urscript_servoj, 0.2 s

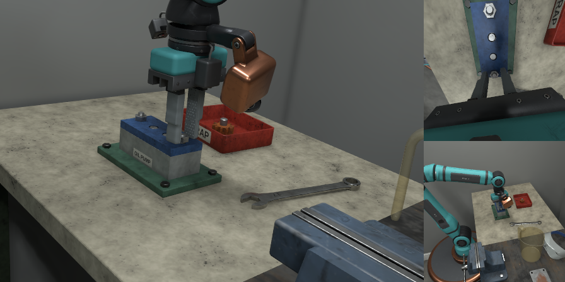R joints 6 -26 130 0 75 75, 386 -33 78, 0 0 -100, 99 17 0, 27. Camera -76 -586 339, 64 68 -35, 75 -65 11
servoj([0.0998, -0.4462, 2.2718, -0.0038, 1.3164, 1.3047])
rq_move(192)

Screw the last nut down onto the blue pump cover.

servoj([0.0993, -0.4483, 2.2727, -0.0038, 1.3163, 0.6854])
